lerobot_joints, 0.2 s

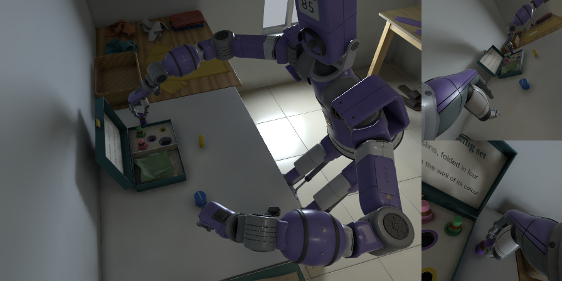R joints 110 48 -89 58 69 -46 31, 694 -389 62, 0 0 -100, 98 -21 0, 14, tips 15 30 125, 24 60 126, 6 56 126, -10 40 66. L joints 86 68 -45 90 111 -62 -44, 555 289 188, 15 -21 -97, -55 79 -26, 13, tips 15 -27 124, 15 -67 126, 6 -44 74, -10 -40 66. Torso joints 369. Base. Camera 640 713 971, -15 -68 -72, -96 27 -5
{"right_j1.pos": 109.6, "right_j2.pos": 47.8, "right_j3.pos": -88.9, "right_j4.pos": 57.9, "right_j5.pos": 69.0, "right_j6.pos": -46.4, "right_j7.pos": 31.1, "right_grip.pos": 14, "right_thumb_x.pos": 15.4, "right_thumb_y.pos": 29.6, "right_thumb_z.pos": 124.5, "right_index_x.pos": 23.9, "right_index_y.pos": 60.4, "right_index_z.pos": 125.9, "right_middle_x.pos": 6.3, "right_middle_y.pos": 56.2, "right_middle_z.pos": 125.9, "right_ring_x.pos": -10.1, "right_ring_y.pos": 40.2, "right_ring_z.pos": 65.8, "left_j1.pos": 86.4, "left_j2.pos": 67.8, "left_j3.pos": -44.6, "left_j4.pos": 90.5, "left_j5.pos": 111.4, "left_j6.pos": -62.4, "left_j7.pos": -43.6, "left_grip.pos": 14, "left_thumb_x.pos": 14.9, "left_thumb_y.pos": -26.7, "left_thumb_z.pos": 124.5, "left_index_x.pos": 15.4, "left_index_y.pos": -66.7, "left_index_z.pos": 125.7, "left_middle_x.pos": 6.4, "left_middle_y.pos": -43.6, "left_middle_z.pos": 74.3, "left_ring_x.pos": -9.8, "left_ring_y.pos": -40.4, "left_ring_z.pos": 66.1, "t1.pos": 369.5, "forward.pos": 0.0, "left.pos": 0.0, "turn_left.pos": 0.0}

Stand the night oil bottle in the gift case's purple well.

{"right_j1.pos": 109.6, "right_j2.pos": 47.8, "right_j3.pos": -88.9, "right_j4.pos": 57.9, "right_j5.pos": 69.0, "right_j6.pos": -46.4, "right_j7.pos": 31.1, "right_grip.pos": 0, "right_thumb_x.pos": 15.0, "right_thumb_y.pos": 31.1, "right_thumb_z.pos": 124.4, "right_index_x.pos": 23.4, "right_index_y.pos": 58.4, "right_index_z.pos": 125.5, "right_middle_x.pos": 6.3, "right_middle_y.pos": 52.0, "right_middle_z.pos": 125.9, "right_ring_x.pos": -10.1, "right_ring_y.pos": 40.2, "right_ring_z.pos": 65.8, "left_j1.pos": 86.4, "left_j2.pos": 67.8, "left_j3.pos": -44.7, "left_j4.pos": 90.5, "left_j5.pos": 111.4, "left_j6.pos": -62.5, "left_j7.pos": -43.6, "left_grip.pos": 14, "left_thumb_x.pos": 15.1, "left_thumb_y.pos": -26.5, "left_thumb_z.pos": 123.8, "left_index_x.pos": 14.9, "left_index_y.pos": -67.4, "left_index_z.pos": 125.7, "left_middle_x.pos": 6.3, "left_middle_y.pos": -43.5, "left_middle_z.pos": 73.5, "left_ring_x.pos": -9.8, "left_ring_y.pos": -39.6, "left_ring_z.pos": 65.7, "t1.pos": 369.5, "forward.pos": -0.1, "left.pos": 0.0, "turn_left.pos": 0.0}
